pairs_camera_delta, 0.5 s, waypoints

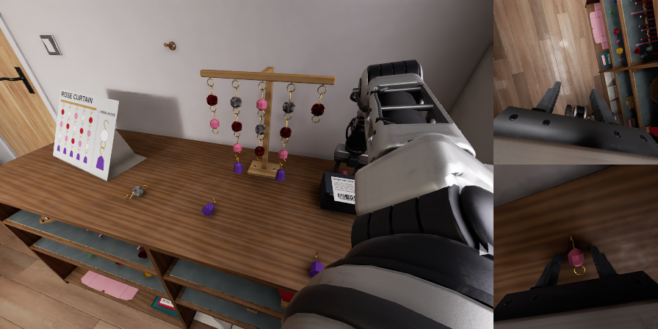R 375 36 748, 6 72 69, 94 19 -28, 56. L -411 285 148, -25 64 72, 67 -42 61, 56. Base. Head -47 34. Camera 1249, 0 -83 -56

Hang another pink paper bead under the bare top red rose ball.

R: position x=+0 y=+1 z=+1 rotation rx=+0.1 ry=+0.4 rz=+0.3 grip=-34 | L: position x=+0 y=+0 z=+0 | base forward=+0 left=+0 turn_left=+0.0
